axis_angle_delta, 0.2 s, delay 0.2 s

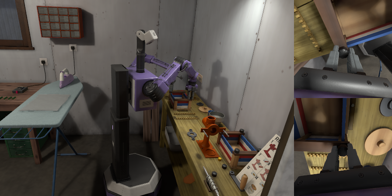R 539 27 121, 0 1 -100, 100 -4 0, 24. L 468 261 121, 0 0 -100, -72 -70 0, 24. Base. Camera -418 -1344 760, 34 86 -38, 94 -35 4

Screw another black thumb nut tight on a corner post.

right position: 0.0 0.0 0.0; rotation: -0.06 0.08 0.99 0.5; gripper: 1.5
left position: 0.0 0.0 0.0; rotation: 0.00 0.00 1.00 19.2; gripper: 3.9
base: 0.0 0.0 0.0
